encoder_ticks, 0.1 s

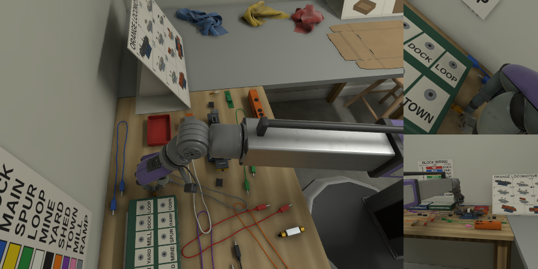R joints 10 92 263 6 -56 -11, 893 -120 18, -1 0 -100, 100 -3 -1, 0, tips 15 43 121, 17 60 122, 7 33 71, -8 29 64, -17 31 56. Torso joints 495. Base. Camera 804 128 625, -8 -55 -83, -99 14 0
2165,3094,263,2120,1414,1927,0,15,43,121,17,60,122,7,33,71,-8,29,64,-17,31,56,495,0,0,2048

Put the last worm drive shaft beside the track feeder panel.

2165,3088,262,2122,1422,1925,0,17,55,116,18,49,119,7,33,71,-8,29,63,-17,31,57,495,0,0,2048
